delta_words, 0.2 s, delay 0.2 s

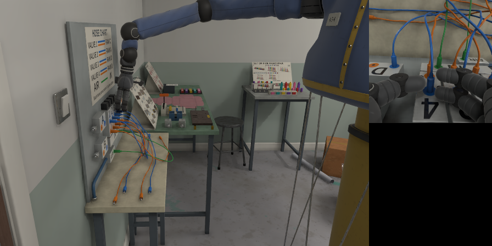R -294 376 1311, -16 99 -4, 4 -3 -100, 13, tips 0 -19 159, 15 17 160, -15 17 160. Base. Camera 606, 0 32 95, 100 -1 0

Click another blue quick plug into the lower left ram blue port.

R right 20 up 13 near 28 ccw 7 close 1t500500500m500500500 B500500500
